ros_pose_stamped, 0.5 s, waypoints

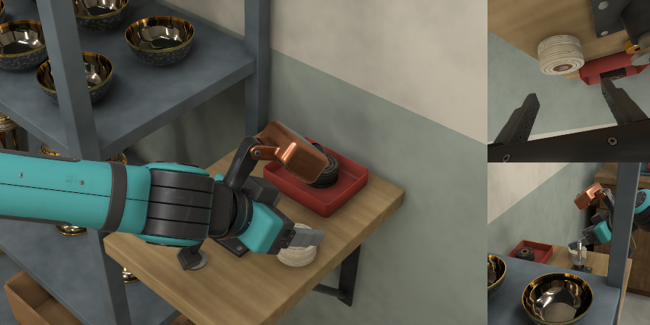R 665 -268 70, 80 -11 -59, 13 99 0, 79. Camera 161 -681 708, 54 54 -64, 70 -71 -1
pose: {position: {x: 0.6654, y: -0.2680, z: 0.0702}, orientation: {x: 0.059, y: 0.890, z: -0.029, w: 0.452}}
gripper: {position: 0.0788}

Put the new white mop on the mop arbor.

pose: {position: {x: 0.6568, y: -0.2682, z: 0.0688}, orientation: {x: 0.065, y: 0.890, z: -0.035, w: 0.449}}
